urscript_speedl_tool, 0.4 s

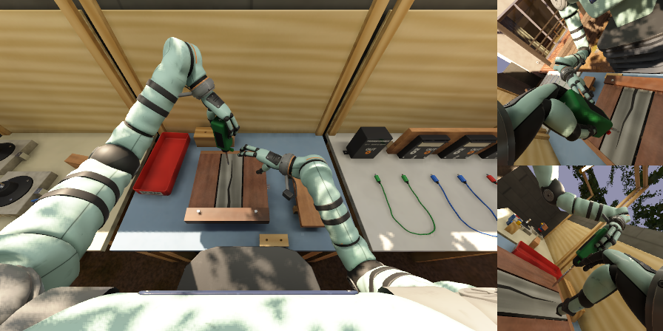R 5 441 324, -55 77 32, -66 -64 39, 75, tips 13 -5 104, 18 83 105, 3 83 105. L -77 351 373, -1 100 -2, -90 0 44, 36, tips 13 -14 105, 17 -62 105, 3 -63 105. Base. Head 0 52. Camera 1456, 0 81 58, 100 0 0

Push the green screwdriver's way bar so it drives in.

speedl(in_tool([0.000, 0.043, 0.048, 0.00, 0.00, 0.00]), a=5) # right
rq_move(18) # right
set_thumb([0.000, 0.000, 0.000]) # right
set_index([0.000, 0.000, 0.000]) # right
set_middle([0.000, 0.000, 0.000]) # right
speedl(in_tool([0.000, 0.000, 0.000, 0.00, 0.00, 0.00]), a=5) # left
rq_move(189) # left
set_thumb([0.000, 0.000, 0.000]) # left
set_index([0.000, 0.000, 0.000]) # left
set_middle([0.000, 0.000, 0.000]) # left
set_base([0.000, 0.000, 0.000])
set_head([0.00, 0.00])
